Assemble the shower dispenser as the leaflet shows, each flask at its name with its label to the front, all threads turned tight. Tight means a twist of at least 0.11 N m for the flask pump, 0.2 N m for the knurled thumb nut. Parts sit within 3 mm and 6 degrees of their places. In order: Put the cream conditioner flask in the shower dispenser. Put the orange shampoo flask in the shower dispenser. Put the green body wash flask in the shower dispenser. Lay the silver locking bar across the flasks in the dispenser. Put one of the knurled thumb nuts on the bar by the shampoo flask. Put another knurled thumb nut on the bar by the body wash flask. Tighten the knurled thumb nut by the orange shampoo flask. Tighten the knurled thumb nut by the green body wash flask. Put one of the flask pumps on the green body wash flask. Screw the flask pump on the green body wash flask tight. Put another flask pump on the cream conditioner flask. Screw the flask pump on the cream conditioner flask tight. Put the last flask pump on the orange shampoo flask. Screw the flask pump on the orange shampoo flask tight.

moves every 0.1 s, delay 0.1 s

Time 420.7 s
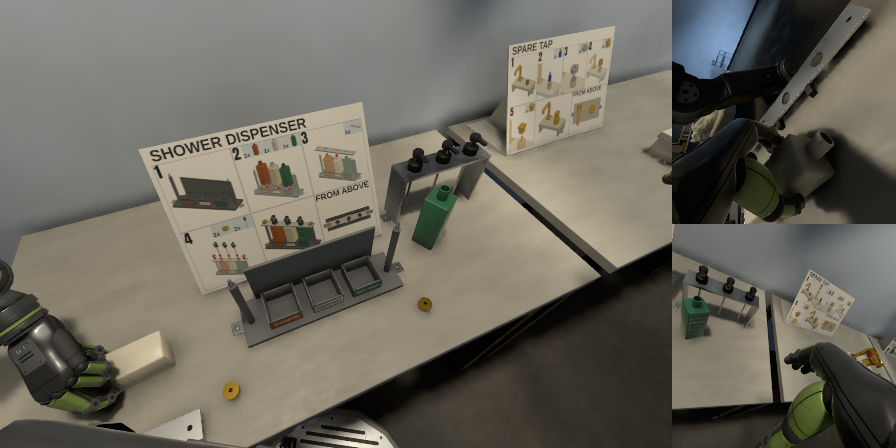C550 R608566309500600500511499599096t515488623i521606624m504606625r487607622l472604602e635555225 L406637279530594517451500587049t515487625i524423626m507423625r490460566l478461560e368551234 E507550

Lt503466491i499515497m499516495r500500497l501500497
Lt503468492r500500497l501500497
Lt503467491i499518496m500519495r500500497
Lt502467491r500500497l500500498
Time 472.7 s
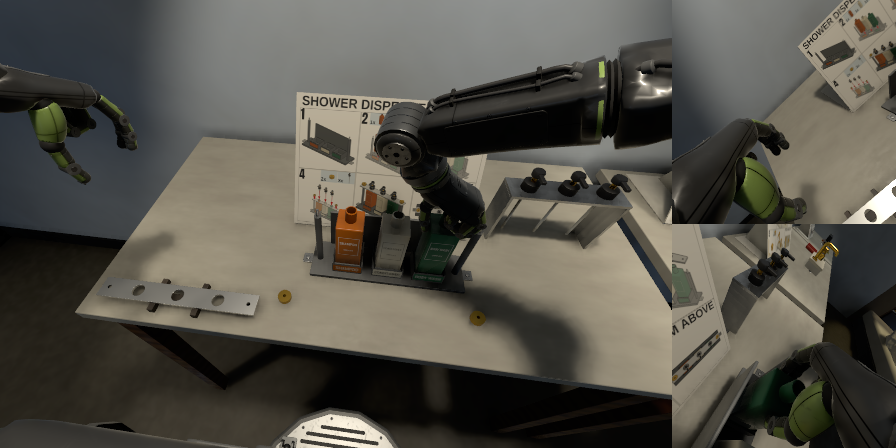C550 R549607334500600500599500488046t516515624i523576626m506577626r490542556l478542551e579527299 L418568335500600500471500404064t515493625i524414626m507414626r490459566l479461560e370552256 E507550

R501504499
R501504499
R500504499
R500505499
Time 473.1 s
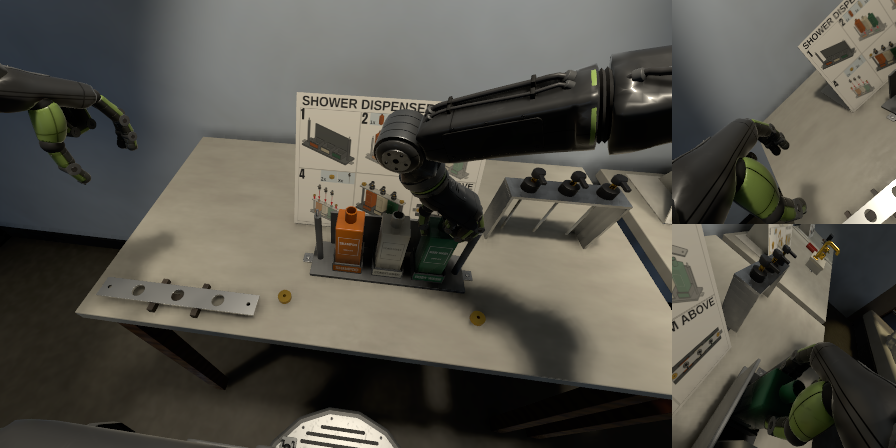C550 R549610334501600500599499488046t515515624i523576625m506577626r490542556l478542551e579528300 L418568335500600500471500404064t515493625i524414626m507414626r490459566l479461560e370552256 E507550

R501505499
R501504499
R501499498
hold
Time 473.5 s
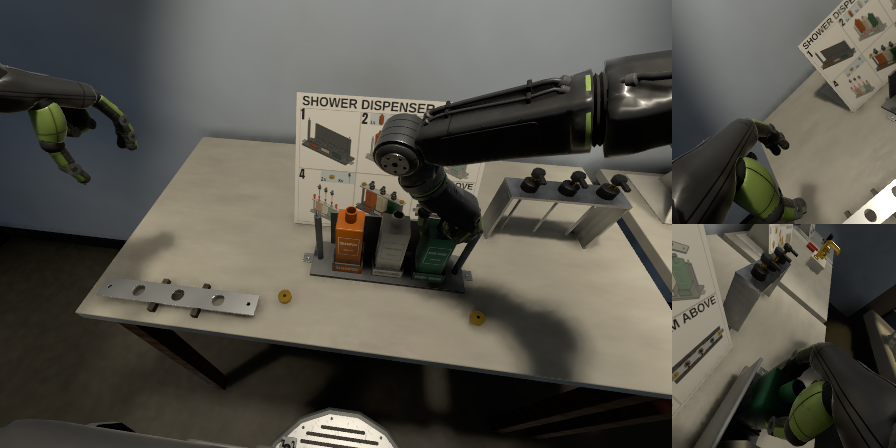C550 R549611335501600500599499488046t515515624i523576625m506577625r490542556l478542551e579529301 L418568335500600500471500404064t515493625i524414626m507414626r490459566l479461560e370552256 E507550

hold
hold
hold
hold
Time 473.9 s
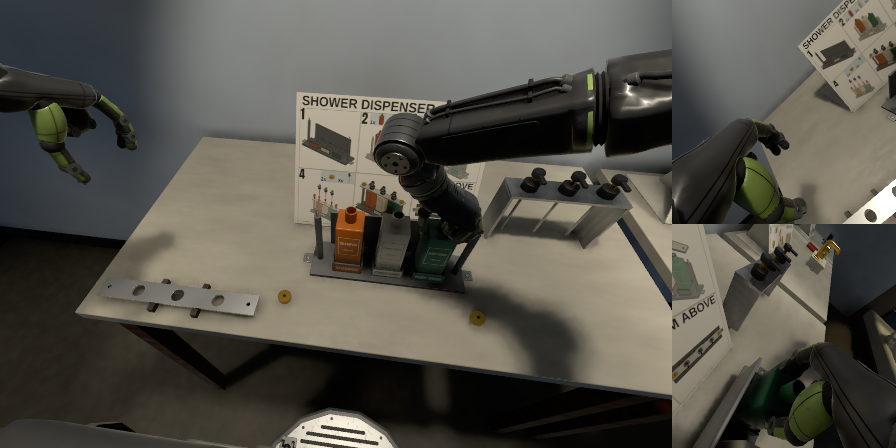C550 R549611334500600500599500488046t515515624i523576625m506577625r490542556l478542551e579529300 L418569335500600500471500404064t515493625i524414626m507414626r490459566l479461560e370552256 E507550

Rt500515498i500492499m500492498
Rt500501500i500499500m500499500
Rt500498500i500502500m500502500
Rt500497500i500504500m500504500
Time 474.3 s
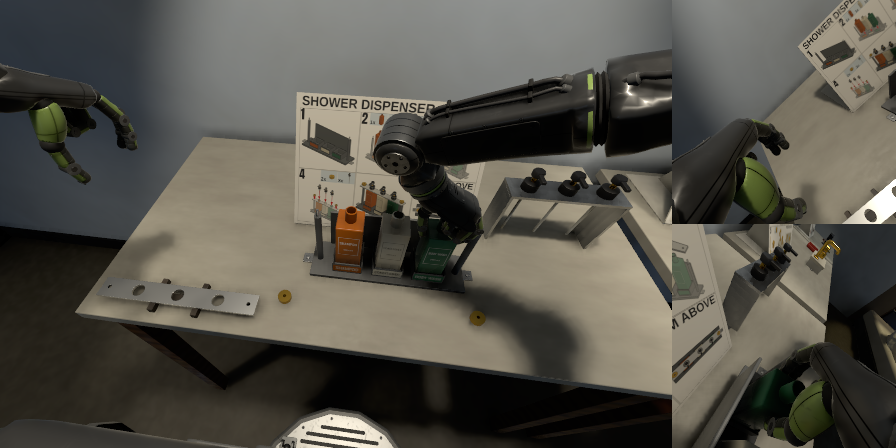C550 R549611334500600500599500488048t515513624i524577626m506577626r490542556l478542551e579529300 L418568335500600500471500404064t515493625i524414626m507414626r490459566l479461560e370552256 E507550

Rt500492500i500509500m500509500r500499502l500499501
Rt500493500i500509500m500508500r500499504l501498503
Rt500496500i500505500m500505500r500499503l501497504
Rt500501500m500501500r500499506l501499505
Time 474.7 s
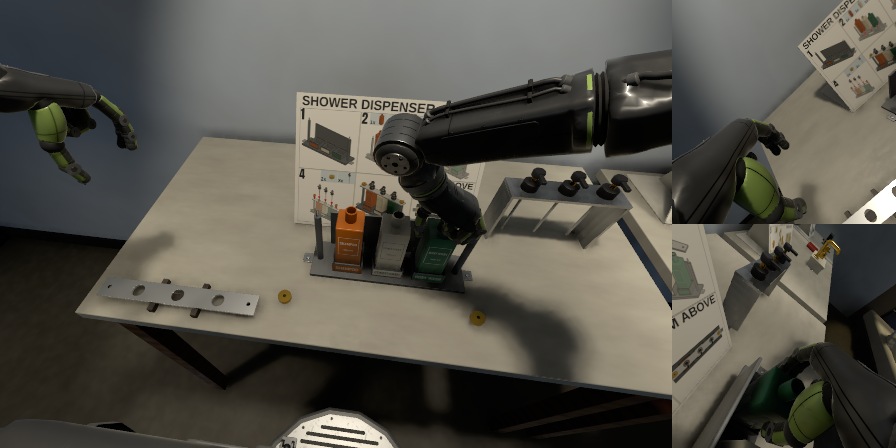C550 R549611334500600500599500488064t515506624i524586626m506586626r490541559l479540553e579529300 L418568335500600500471500404064t515493625i524414626m507414626r490459566l479461560e370552256 E507550

Rt500501500i500499500
Rt500501500r500499504l500499503
Rr500500502l500500502
Rr500500502l500500502
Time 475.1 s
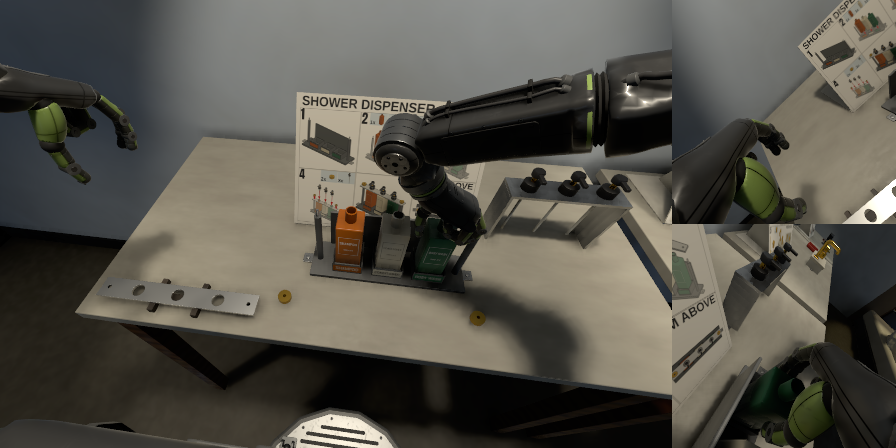C550 R549611334500600500599500488063t515507624i524586626m506586626r490540564l479539558e579529300 L418568335500600500471500404064t515493625i524414626m507414626r490459566l479461560e370552256 E507550

hold
R501494499 L501504499t500498500m500501500
R501484499 L502514499500499500500t500493500i500503500m500504499r500500499l500499499
R501475499500499500500 L502527499500497500500t500498500i500501500m500501500r500501500
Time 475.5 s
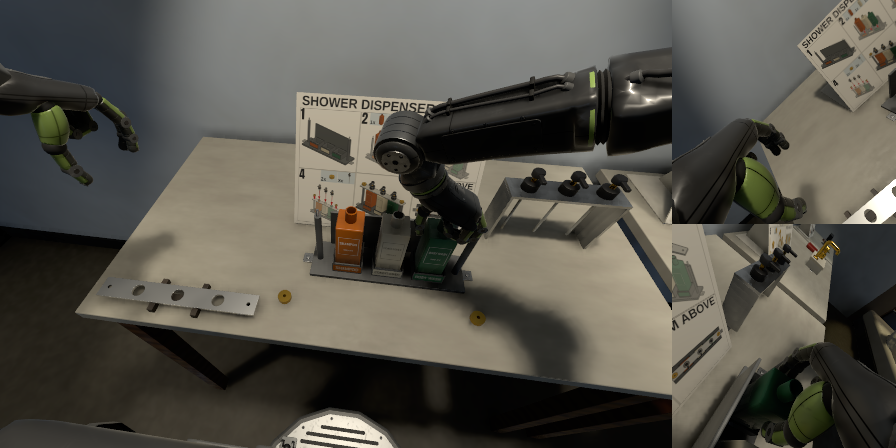C550 R549609334500600500599500488063t515507624i524586626m506586626r490540566l479539559e579529300 L418570335500600500472500404062t515492625i524414626m507414626r490459566l479461560e370552256 E507550

R501471498500498500500 L501541498500496500500t500493500i500504500m500504500r500500499l501500499
R506472497500493500500 L501549494501496500500t500502500i500500499m500499500r500500501l501500501
R515474496500485500500 L502554487501495500500i500499500
R526476493500476501500 L503554479500495500500i500499500
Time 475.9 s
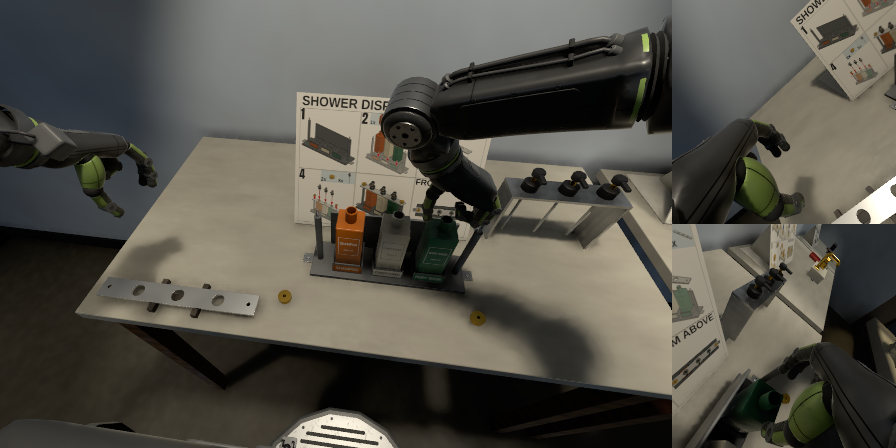C550 R550597334501600500600499496063t515507624i524586626m506586626r490540566l479539559e582523297 L418590333500600500477500403056t515488625i524417625m507417625r490460566l479461559e369553249 E507550

R537474490499469501500e545482464 L504553473500495500500
R544472488499464500500e554487453 L504550471501495500500
R547473487500461500500e559497443 L503546472501495500500
R546475485500461500500 L502538476500496500500
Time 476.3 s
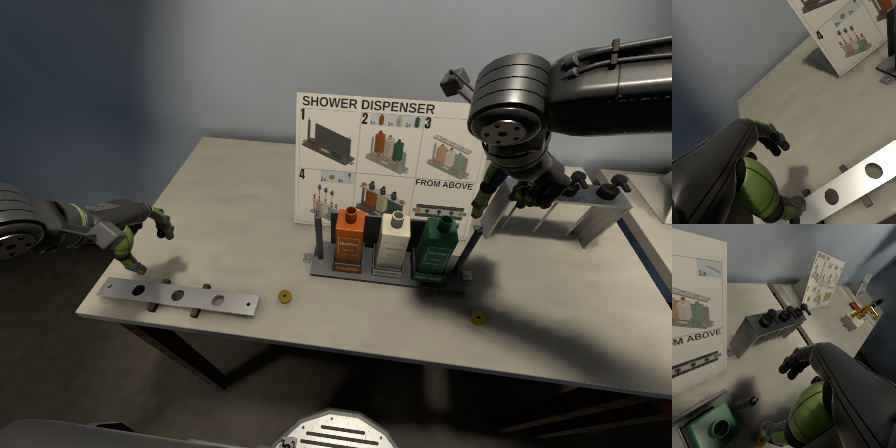C550 R567586330499600500590501544063t515507624i524586626m506586626r490540566l479539559e602516281 L419613322500600500485500401059t515490625i524416625m507415625r490460567l479461560e368552240 E507550

R546476484500461500500 L501529482
R546478482499461500500 L501519489500499500500
R545481479499463499500 L501508495
R543484479500465500500
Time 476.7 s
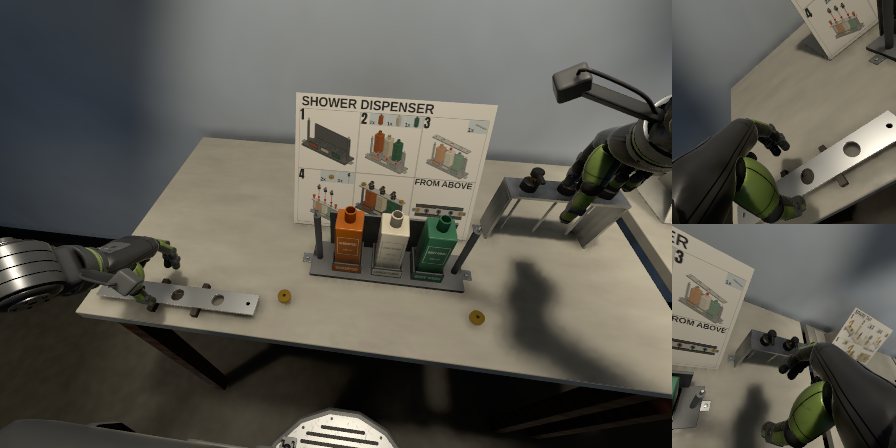C550 R586576324499600500550501587063t515507624i524586626m506586626r490540566l479539559e627526251 L419625316500600500488500401059t515490625i524416625m507415625r490460567l479461560e368551237 E507550

R540486479500466500500
R536487481500469499500
R528489486500475499500 L499499500
R518493491499484500500
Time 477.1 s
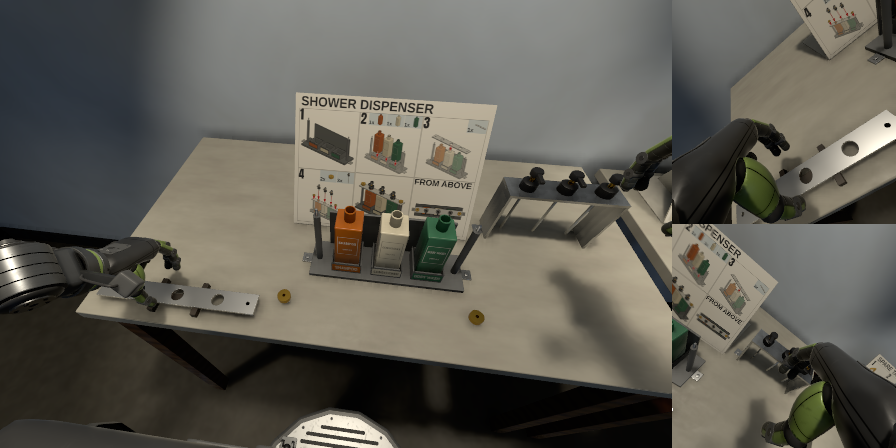C550 R603570316500600501504499600063t515507624i524586626m506586626r490540566l479539559e635547229 L419625316500600500488500401059t515490625i524416625m507415625r490460567l479461560e368551238 E507550

R508496496499492500500
R502499499
hold
hold
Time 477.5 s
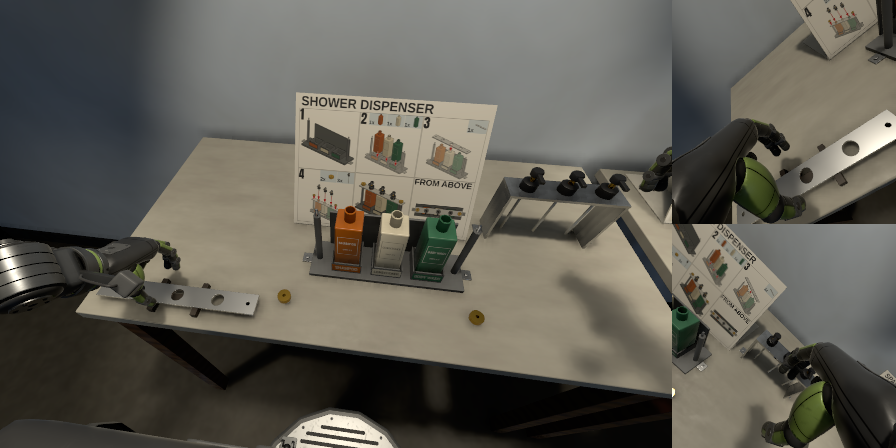C550 R606569314500600500493500600063t515507624i524586626m506586626r490540566l479539559e635551226 L419625316500600500488500401059t515490625i524416625m507415625r490460567l479461560e368551237 E507550

R500499500
hold
R500499501 L499500501
hold
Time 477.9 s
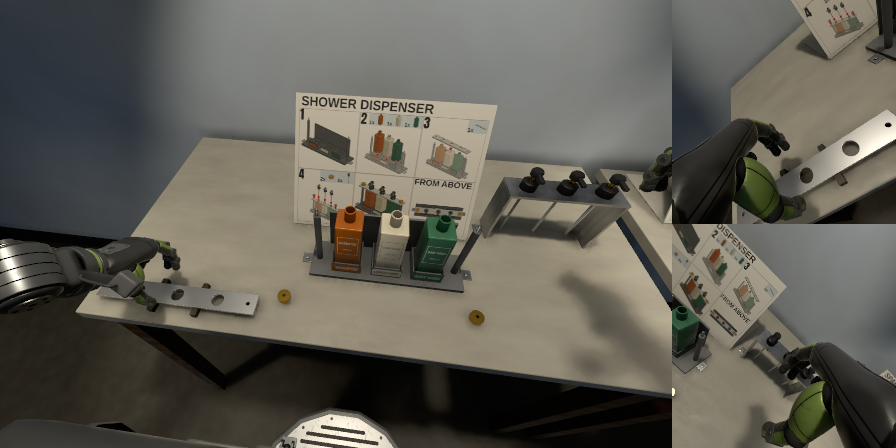C550 R606568314500600500493500600063t515507624i524586626m506586626r490540566l479539559e635551226 L419625316500600500488500401059t515490625i524416625m507415625r490460567l479461560e368551237 E507550

hold
L500510502
L500520504
L500525504
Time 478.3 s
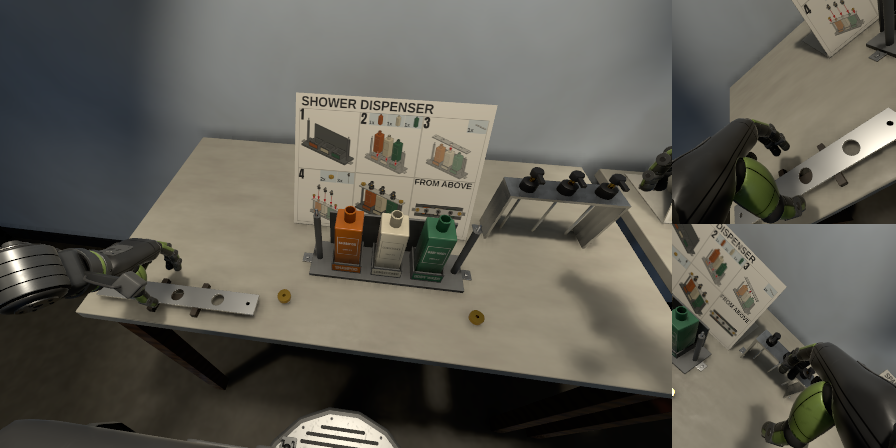C550 R606568314500600500493500600063t515507624i524586626m506586626r490540566l479539559e635551226 L419628317500600500488500401059t515490625i524416625m507415625r490460567l479461560e368551239 E507550

L500526503
L500524501
L500520500
L500511500
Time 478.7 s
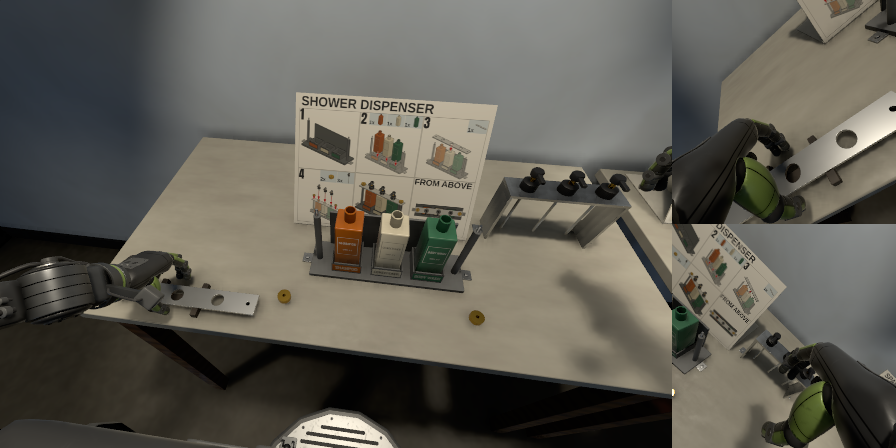C550 R606568314500600500493500600063t515507624i524586626m506586626r490540566l479539559e635551226 L419639318500600500488500401059t515490625i524416625m507415625r490460567l479461560e368554245 E507550

hold
hold
hold
hold
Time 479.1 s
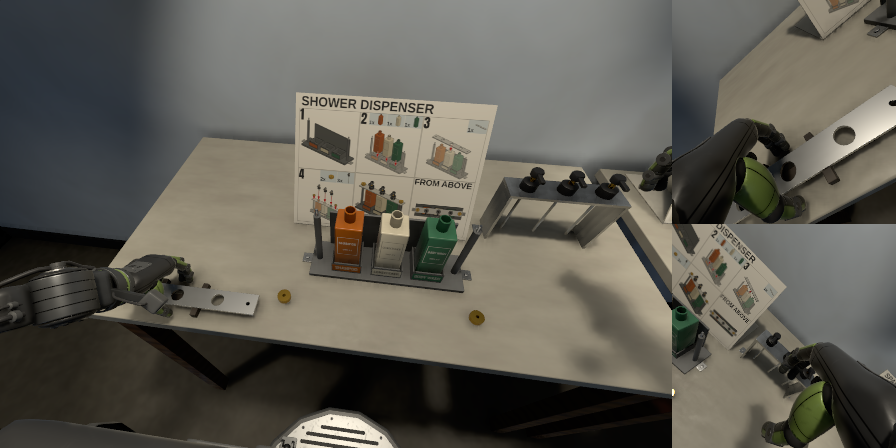C550 R606568314500600500493500600063t515507624i524586626m506586626r490540566l479539559e635551226 L419641318500600500488500401059t515490625i524416625m507415625r490460567l479461560e368555247 E507550

L500500500t500488500i500512500m500512500
hold
Lt500489500i500512500m500512500
Lt500491500m500505500
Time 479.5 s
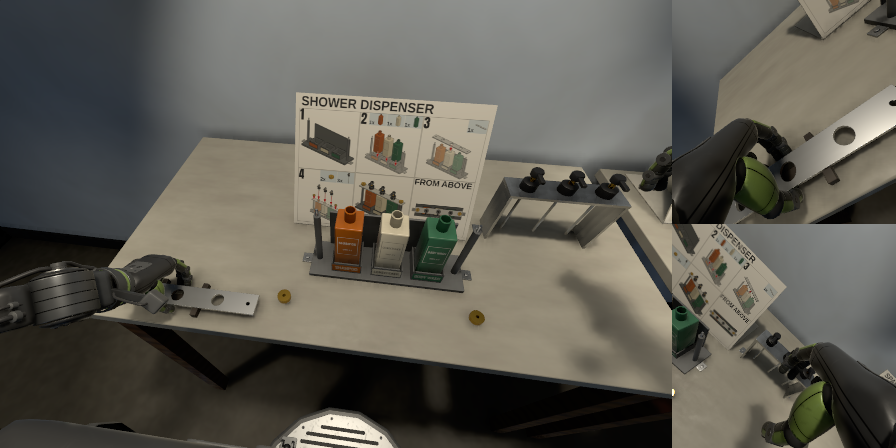C550 R606568314500600500493500600063t515507624i524586626m506586626r490540566l479539559e635551226 L419641318500600500488500401040t515481625i524426625m507426625r490460567l479461560e368555247 E507550

Lt500498499i500502499m500501499r500500499
Lt501490497i499505498m500504498r500500497l500500498
Lt502482495i499509498m499508497
Lt502480495i499510498m499509497r500500497l500500497
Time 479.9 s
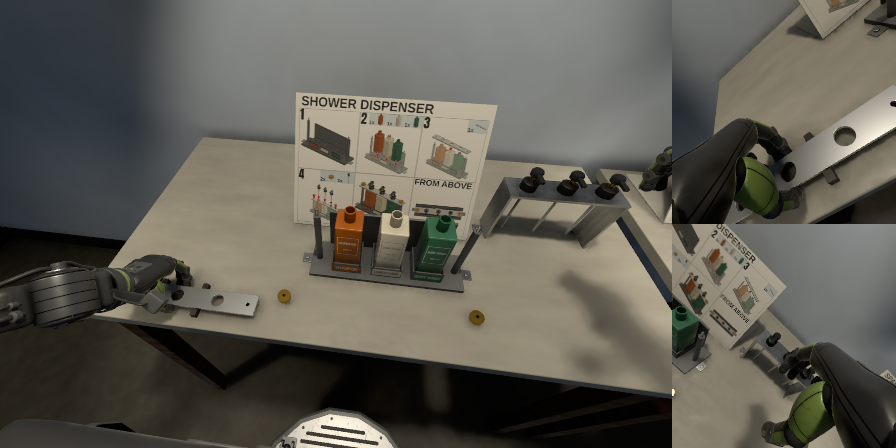C550 R606568314500600500493500600063t515507624i524586626m506586626r490540566l479539559e635551226 L419641318500600500488500401038t515480624i524427625m507427625r490460565l479461559e368555247 E507550

Lm499510498r500500497
Lt501481496i499511498r500500497l501500498
Lr500500497l501499498
Lr500500497l501499498
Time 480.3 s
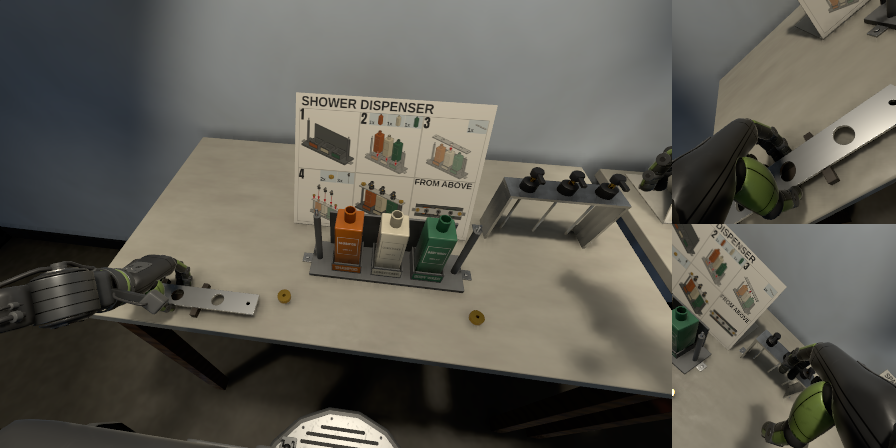C550 R606568314500600500493500600063t515507624i524586626m506586626r490540566l479539559e635551226 L419641318500600500488500401037t515479624i524428625m506428625r490460561l479460556e368555247 E507550

Lm500509497l500500498
L500494499r500499497l500500498
L500484499
L504476502l500499498
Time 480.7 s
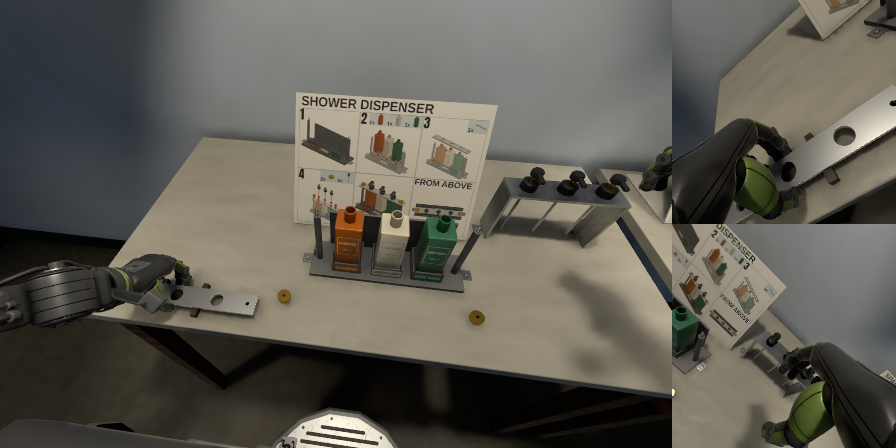C550 R606568314500600500493500600063t515507624i524586626m506586626r490540566l479539559e635551226 L419639318500600500488500401037t515480624i524428625m506428625r491459558l479460553e368555246 E507550

L510473504r499499498
L519470507
L527465511
L532462513
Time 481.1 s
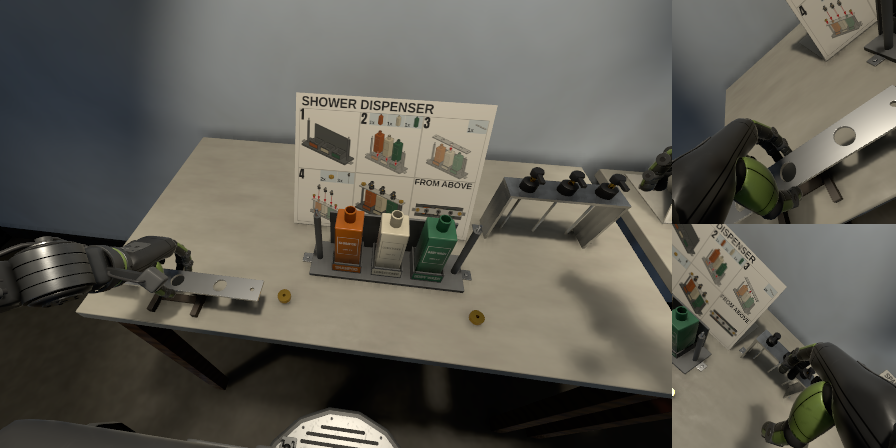C550 R606568314500600500493500600063t515507624i524586626m506586626r490540566l479539559e635551226 L425627320500600500488500401037t515480624i524428625m506428625r490458556l479459552e368554246 E507550

L535461513
L537462513t502480495r500499500l500499499
L538463513e513501549
L539464513e518495552
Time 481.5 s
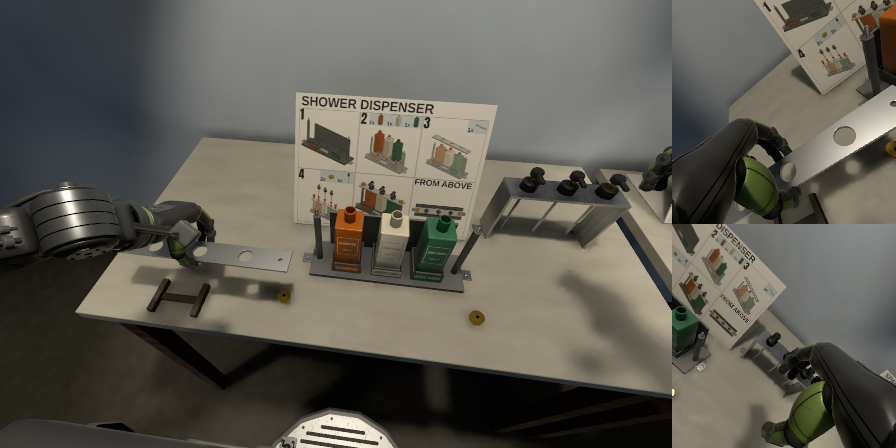C550 R606569314500600500493500600063t515507624i524586626m506586626r490540566l479539559e635551226 L441611326500600500488500401037t515480624i524428625m506428625r490458556l478458551e370557260 E507550

L539465513500500501500e523492554
L541467512e529491552
L543469511e532488550
L545473510e537485547
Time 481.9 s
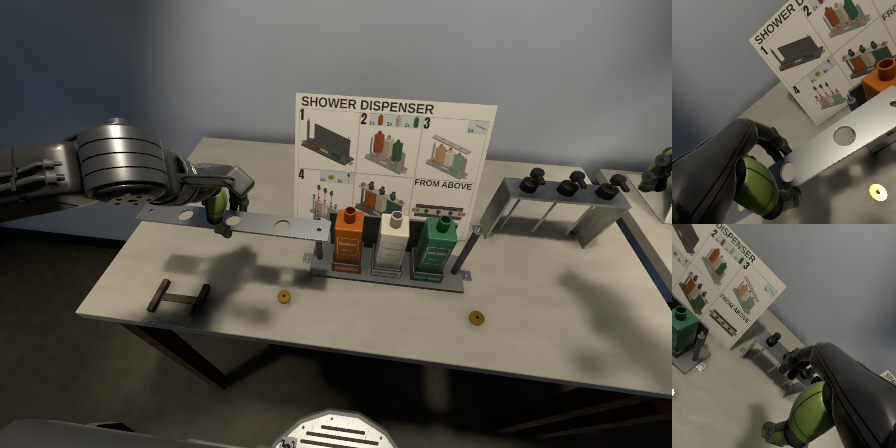C550 R606569314500600500493500600063t515507624i524586626m506586626r490540566l479539559e635551226 L459596332499600500488500401037t515480624i524428625m506428625r490457556l478458551e380554283 E507550

L548477510
R499499499 L549483508
L551488506
L552495503
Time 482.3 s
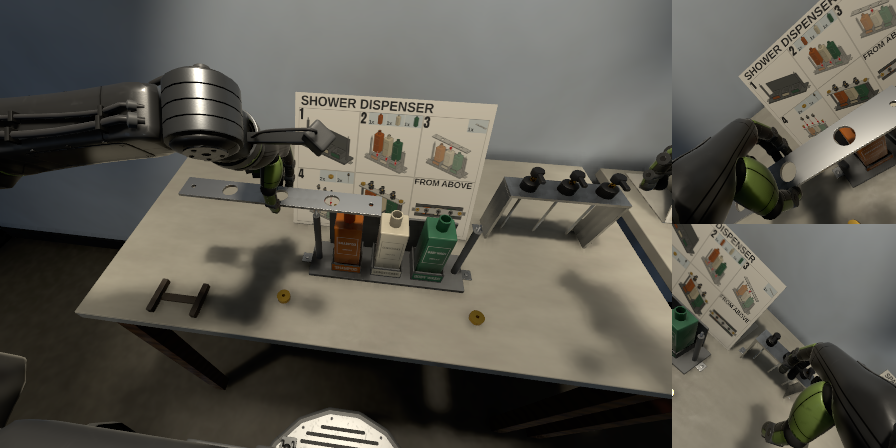C550 R606568314500600500493500600063t515507624i524586626m506586626r490540566l479539559e635551226 L480587336499600499488499401037t515480624i524428625m506428625r490457556l478458551e398548303 E507550

L552502502
L552508501e552499522
L551512500e552500517
L549514500
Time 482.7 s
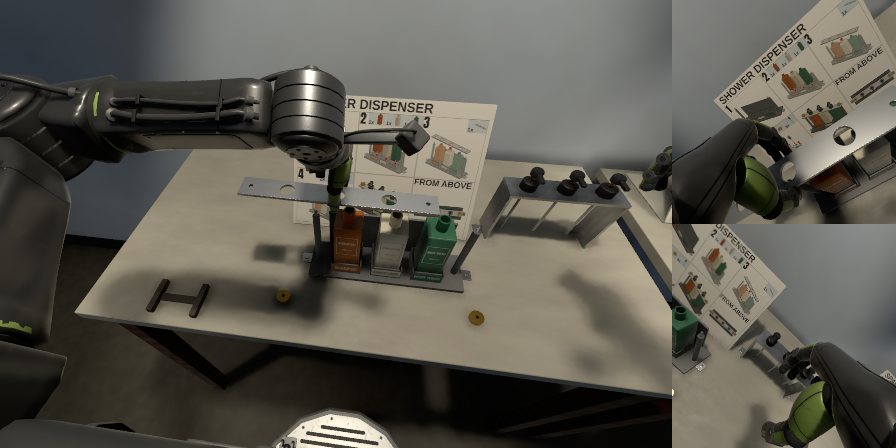C550 R606569314500600500493500600063t515507624i524586626m506586626r490540566l479539559e635551226 L503590337499600499488499401037t515480624i524428625m506428625r490457556l478458551e420547316 E507550

L547516499
L540513499501500499500
L530510499
L518506499
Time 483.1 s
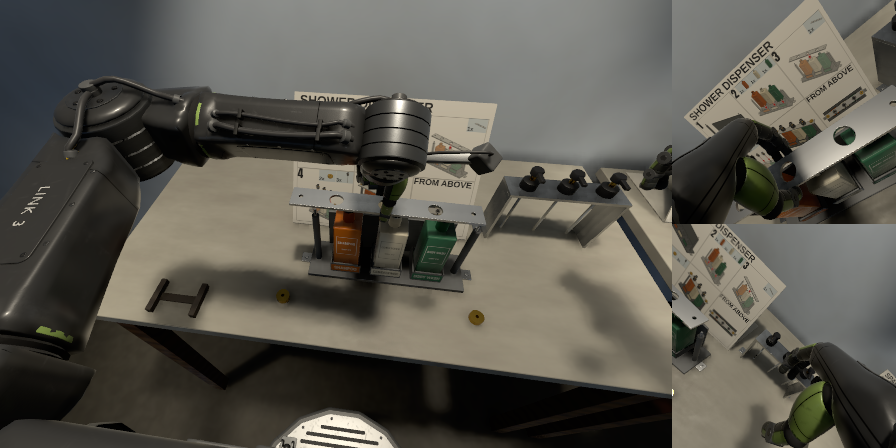C550 R606568314500600500493500600063t515507624i524586626m506586626r490540566l479539559e634551226 L523596338499600500488499401037t515480624i524428625m506428625r490457556l478458551e441549320 E507550

L506502499
hold
hold
hold
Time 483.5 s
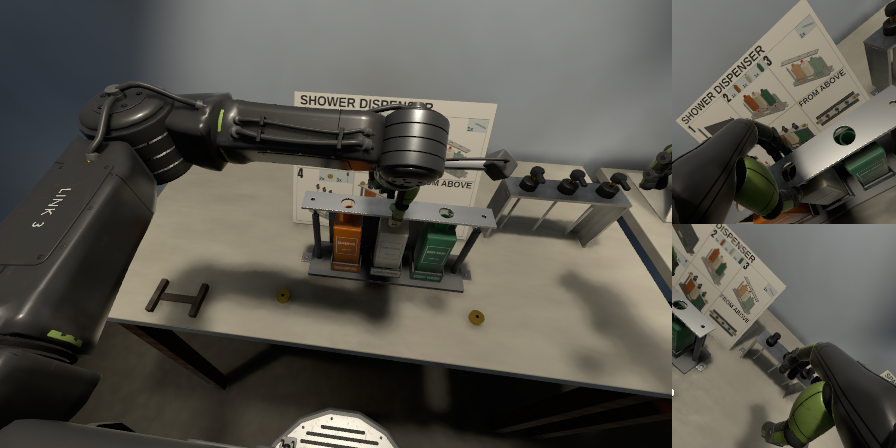C550 R606568314500600500493500600063t515507624i524586626m506586626r490540566l479539559e634551226 L526597338500600500488500401037t515480624i524428625m506428625r490457556l478458551e446550320 E507550

hold
L499498499
hold
L498497498
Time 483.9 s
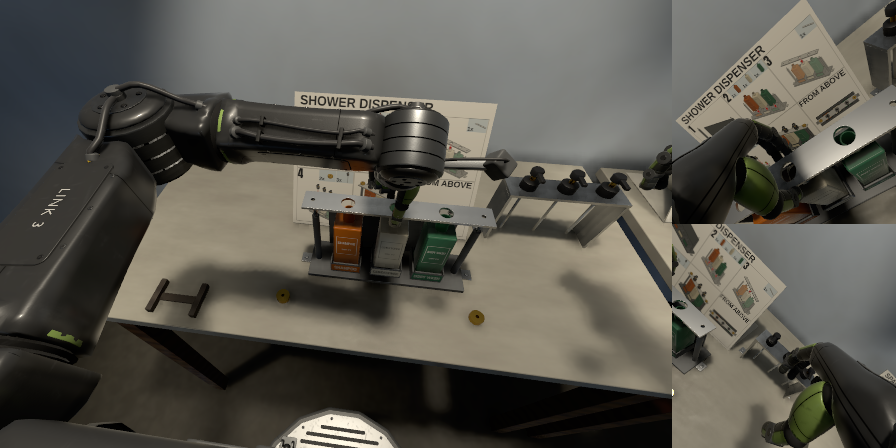C550 R606568314500600500493500600063t515507624i524586626m506586626r490540566l479539559e634551226 L526597338500600500488500401037t515480624i524428625m506428625r490457556l478458551e446550320 E507550

hold
L499498499
hold
hold
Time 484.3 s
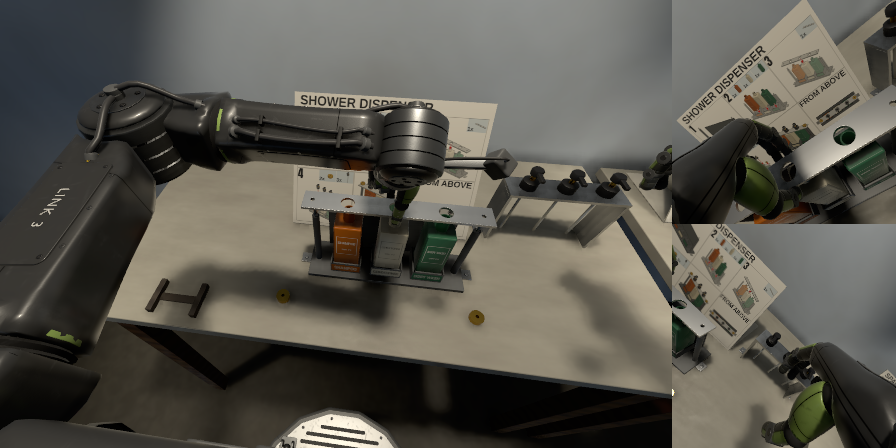C550 R606568314500600500493500600063t515507624i524586626m506586626r490540566l479539559e634551226 L526597338500600500488500401037t515480624i524428625m506428625r490457556l478458551e446550320 E507550

L499499499
L500500499500499500500
L501500499
L501500499
